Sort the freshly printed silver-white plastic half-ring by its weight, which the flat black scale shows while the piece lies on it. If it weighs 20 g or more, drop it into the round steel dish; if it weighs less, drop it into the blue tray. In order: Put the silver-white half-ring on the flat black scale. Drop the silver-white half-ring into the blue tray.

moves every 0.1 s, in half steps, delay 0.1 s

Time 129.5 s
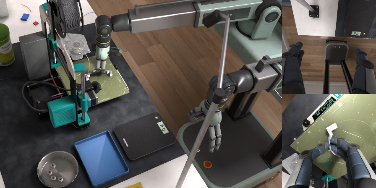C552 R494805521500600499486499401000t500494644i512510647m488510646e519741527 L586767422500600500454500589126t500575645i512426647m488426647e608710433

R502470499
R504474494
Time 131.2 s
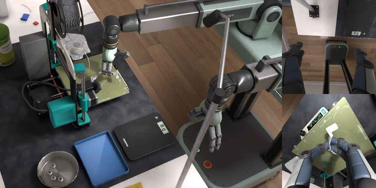C552 R502798510498600497478497403000t500494644i512510647m488510647e528735518 L586767422500600500454500589126t500575645i512426647m488426647e608710433

R578512398494528506500
R577516396496528506500
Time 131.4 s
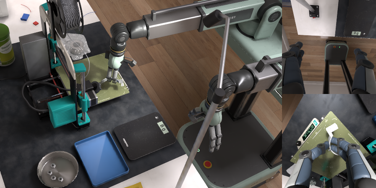C552 R509799501495600496469495405000t500494644i512510647m488510647e535736512 L586767422500600500454500589126t500575645i512426647m488426647e608710433

R575518396496528506500t500521488
R576520398494530506500
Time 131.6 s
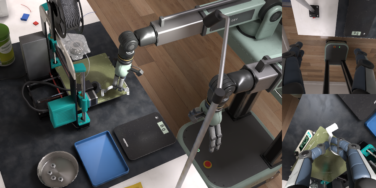C552 R516800491493600495462493408000t500494644i512510647m488510647e543737505 L586767422500600500454500589126t500575645i512426647m488426647e608710433

R576524398494530506500
R576526398494530506500
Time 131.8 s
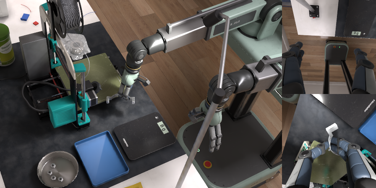C552 R522802482490599495454491412000t500494644i512510647m488510647e550739497 L586767422500600500454500589126t500575645i512426647m488426647e608710433

R576530398494528506500
R574532399494528506500
